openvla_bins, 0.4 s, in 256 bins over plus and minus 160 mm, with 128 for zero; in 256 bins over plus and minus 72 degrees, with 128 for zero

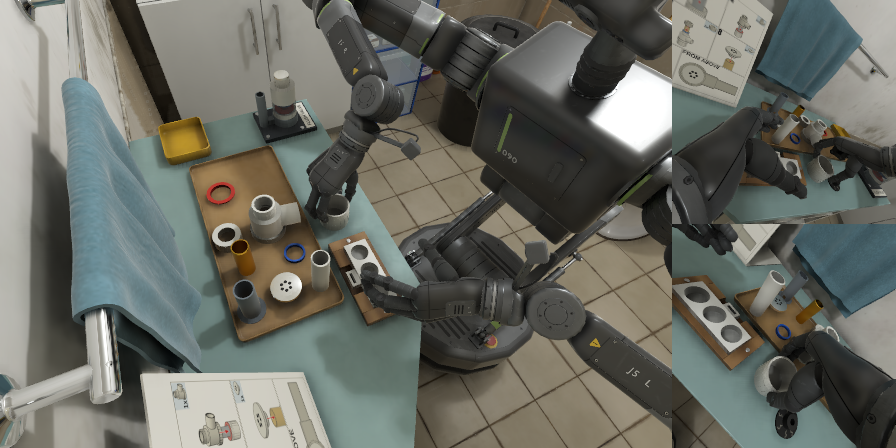R -4 -34 737, -4 57 82, -75 53 -40, 53, tips 16 10 124, 24 77 125, 6 78 125, -10 42 56, -22 42 50. L 98 60 592, -53 -46 71, 83 -44 34, 96, tips 15 12 123, 21 -106 124, 4 -106 125, -13 -107 122, -28 -104 102. Base. Camera 1392, 4 -57 -82

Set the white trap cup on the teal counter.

128 127 126 128 128 128 145 127 108 131 129 138 130 128 139 131 128 128 128 128 128 128 128 128 128 128 128 128 255 128 128 128 128 128 128 128 128 128 128 128 128 128 128 128 128 128 128
